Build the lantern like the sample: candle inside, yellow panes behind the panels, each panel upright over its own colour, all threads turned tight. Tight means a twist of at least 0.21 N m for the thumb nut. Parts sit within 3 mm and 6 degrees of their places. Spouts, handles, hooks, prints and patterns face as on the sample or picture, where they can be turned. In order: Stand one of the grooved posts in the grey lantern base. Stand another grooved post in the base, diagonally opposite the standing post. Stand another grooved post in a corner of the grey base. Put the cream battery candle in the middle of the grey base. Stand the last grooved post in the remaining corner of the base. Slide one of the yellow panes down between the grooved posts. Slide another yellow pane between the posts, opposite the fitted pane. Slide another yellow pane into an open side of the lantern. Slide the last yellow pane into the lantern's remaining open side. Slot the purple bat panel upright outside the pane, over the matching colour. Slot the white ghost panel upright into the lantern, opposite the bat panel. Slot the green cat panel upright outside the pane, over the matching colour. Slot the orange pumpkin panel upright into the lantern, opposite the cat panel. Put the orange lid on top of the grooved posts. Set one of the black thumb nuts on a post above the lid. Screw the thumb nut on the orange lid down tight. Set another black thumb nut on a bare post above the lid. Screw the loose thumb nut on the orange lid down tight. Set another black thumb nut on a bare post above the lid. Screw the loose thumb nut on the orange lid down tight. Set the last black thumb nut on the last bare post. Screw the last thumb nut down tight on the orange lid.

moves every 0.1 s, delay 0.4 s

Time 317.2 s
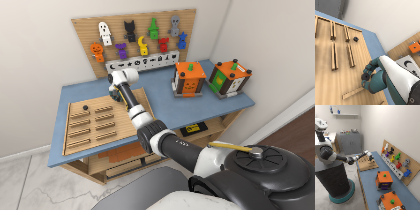C551 R447642382500600500409500540020t515527624i523562625m506562625r490541557l478541552e501607302 E471549

R551479509499502500500
R550480509499502500500
R550479510500502500500
R551479509500502500500
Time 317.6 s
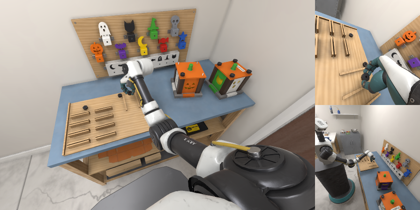C551 R467633386500600501410500543020t515527624i524562626m506561625r490543556l478541551e513610307 E471549

R551479509500502500500
R551479509500502500500
R550480509500502500500
R550479509500502500500
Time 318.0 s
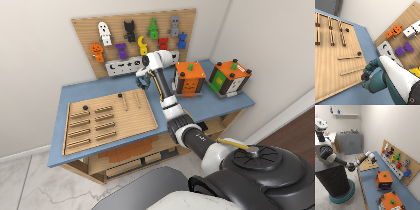C551 R488625390500600500411500546020t515527624i524562626m506561625r490543556l478541551e531610312 E471549

R551479510500502500500
R550479510500502500500
R550480509500502500500
R551479509500502500500
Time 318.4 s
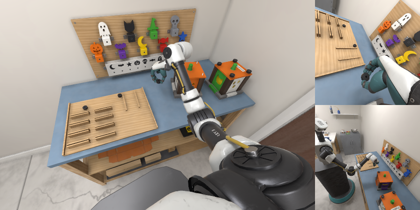C551 R510617394500600500413500548020t515527624i524562626m506561625r490543556l478541551e551605317 E471549

R551479509500502500500
R550479509500502500500
R550479509500502500500
R550479509500502500500
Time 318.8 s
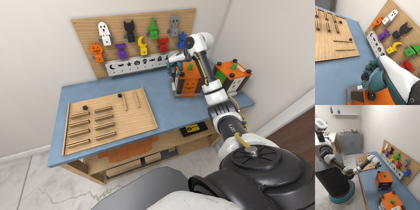C551 R531609399500600500414500551020t515527624i524562626m506561625r490543556l478541551e568595318 E471549

R550481509500502500500
R549486509500502500500
R538500506
R525514503501501499500
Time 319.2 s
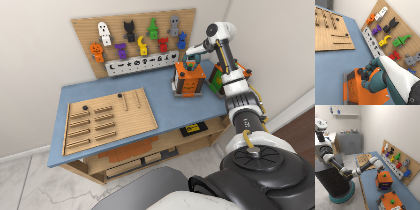C551 R552601403499600500415500553020t515527624i524562626m506561625r490543556l478541551e578584320 E471549

R512519501
R504516499
R499511498i499491497
R499507498
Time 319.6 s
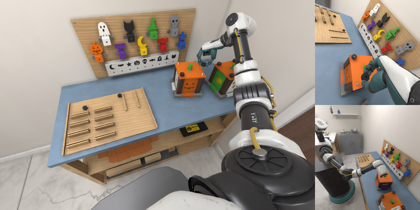C551 R568601407499600500417499555020t515527624i524562626m506561625r490543556l478541551e580578321 E471549

R499503498
R499501498
R499500498
hold
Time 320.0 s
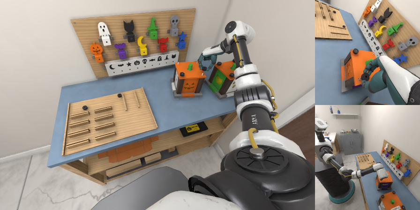C551 R570607407500600500417500555020t515527624i524562625m506561625r490543556l478541551e581579320 E471549

hold
hold
hold
hold
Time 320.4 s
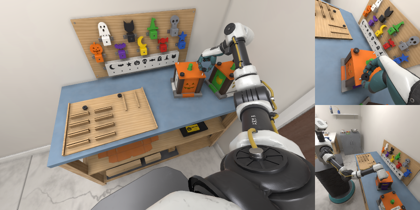C551 R570608407500600500417500555020t515527624i524562625m506561625r490543556l478541551e581580319 E471549

R499497497
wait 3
R499499498499500501500
R499502498
R499503498499500501500
R500503497
